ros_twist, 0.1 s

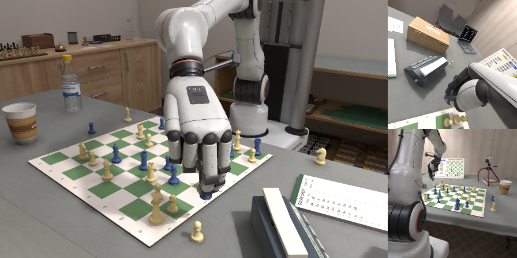R 689 272 100, -1 -1 -100, 58 82 -1, 1, tips 21 56 176, 34 78 178, 9 79 178, -14 60 80, -31 59 72. Base. Camera 1100 576 415, -71 -59 -38, -64 77 2

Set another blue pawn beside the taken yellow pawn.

twist: {linear: {x: -0.011, y: 0.032, z: -0.075}, angular: {x: 0.00, y: 0.00, z: 0.00}}
gripper: {position: 0.000}
thumb: {thumb_x: 0.000, thumb_y: 0.000, thumb_z: 0.000}
index: {index_x: 0.000, index_y: 0.000, index_z: 0.000}
middle: {middle_x: 0.000, middle_y: 0.000, middle_z: 0.000}
ring: {ring_x: 0.000, ring_y: 0.000, ring_z: 0.000}
little: {little_x: 0.000, little_y: 0.000, little_z: 0.000}
cmd_vel: {linear: {x: 0.000, y: 0.000}, angular: {z: 0.00}}
